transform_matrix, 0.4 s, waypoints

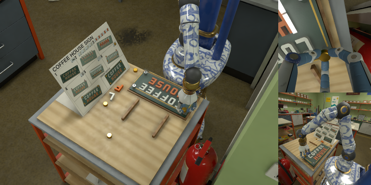R 418 170 65, 0 0 -100, 77 64 0, 18, tips 0 -17 146, 16 7 146, -14 10 146. Base. Camera 1220 398 1209, -53 -33 -79, -54 84 1
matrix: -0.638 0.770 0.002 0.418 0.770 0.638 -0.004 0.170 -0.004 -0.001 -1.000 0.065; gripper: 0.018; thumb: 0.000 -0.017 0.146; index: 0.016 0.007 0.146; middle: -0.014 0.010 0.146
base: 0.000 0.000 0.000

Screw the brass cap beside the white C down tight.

matrix: 0.142 0.990 -0.006 0.419 0.990 -0.142 -0.003 0.170 -0.004 -0.005 -1.000 0.066; gripper: 0.003; thumb: 0.000 0.005 0.134; index: -0.012 -0.004 0.128; middle: 0.012 -0.009 0.126
base: 0.000 0.001 0.000
